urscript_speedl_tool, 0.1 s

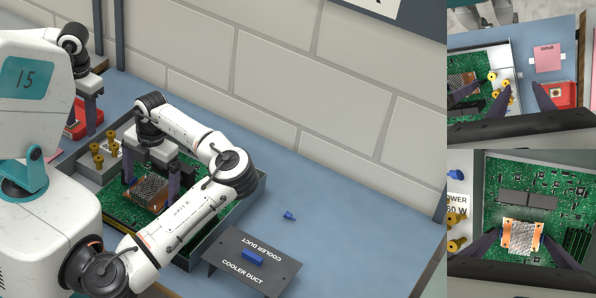R -95 1236 1232, 0 100 0, 83 1 -56, 124. L -281 1159 1369, 0 100 0, -83 0 56, 58. Base. Camera 1265, 5 66 75, 100 -7 0

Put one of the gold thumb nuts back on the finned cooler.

speedl(in_tool([0.000, 0.000, -0.099, 0.00, 0.00, 0.00]), a=5) # right
rq_move(8) # right
speedl(in_tool([0.000, 0.000, 0.000, 0.00, 0.00, 0.00]), a=5) # left
rq_move(188) # left
set_base([0.000, 0.000, 0.00])
